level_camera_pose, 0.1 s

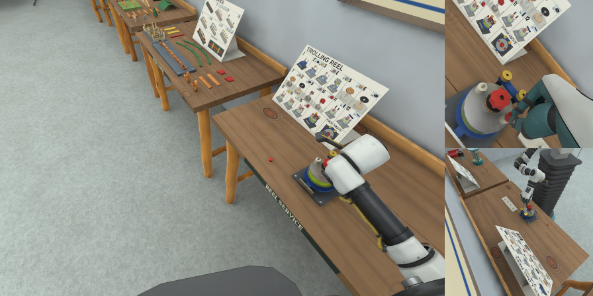R 377 565 394, 1 100 1, 64 -1 77, 0, tips 15 38 124, 17 52 126, 6 43 69, -10 41 61, -21 40 55. Base. Camera 1554, 0 76 65, 100 0 0
R594641348501600501564499577000t500500500i500500500m500500500r500500500l500500500 B500500500

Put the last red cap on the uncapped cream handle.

R594640349501600501564499577016t500486500i498517500m500501505r500500502l500500501
